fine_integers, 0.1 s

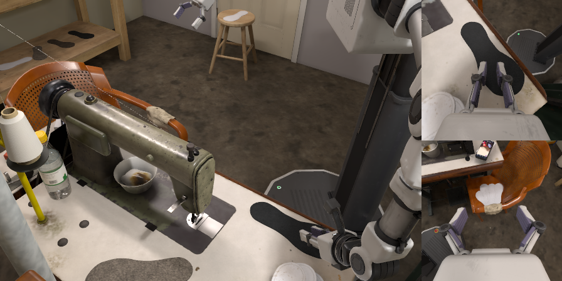R 600 -306 1002, 62 46 -63, 64 -77 6, 96. L 274 501 805, 26 -73 -63, -95 -32 -2, 20. Camera 538 1035 1562, -2 -76 -65, -100 2 1
60033,-30599,100245,-24721,-9334,-12071,9600,27363,50096,80489,20030,-14468,9616,2042

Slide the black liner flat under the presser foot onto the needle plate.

60077,-30603,100206,-24719,-9316,-12076,9598,24143,50056,79474,18982,-15020,9239,2042
